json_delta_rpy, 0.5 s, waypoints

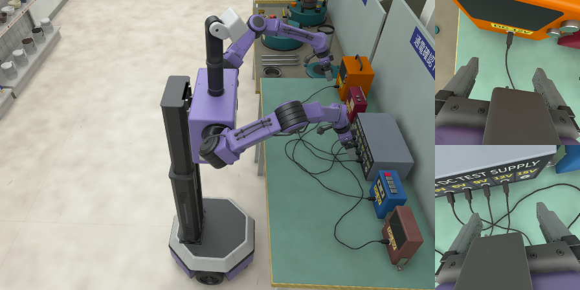R 617 -19 126, 46 1 -89, 3 -100 0, 94. L 601 534 126, 40 1 -92, 3 -100 0, 94. Base. Camera 165 -1091 1204, -7 70 -71, 100 8 -2

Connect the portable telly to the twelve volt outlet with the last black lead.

{"right": {"position": {"x": -50.3, "y": -1.2, "z": 45.7}, "rotation": {"roll": -0.1, "pitch": 0.3, "yaw": -0.1}}, "left": {"position": {"x": -50.2, "y": -2.5, "z": 44.0}, "rotation": {"roll": -0.3, "pitch": 0.3, "yaw": 0.0}}}
